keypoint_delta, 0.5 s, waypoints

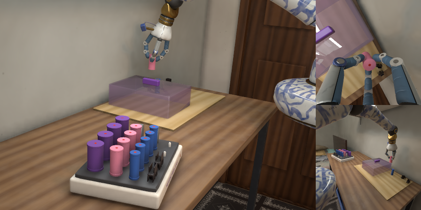R -6 274 1457, -29 95 11, 2 -11 99, 24, tips 0 -19 146, 17 10 146, -18 10 146. Base. Camera 445, 2 31 95, 100 -6 0

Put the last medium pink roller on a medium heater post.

R491482320515501491496505459t500510495i489494495m513492493 B500500500
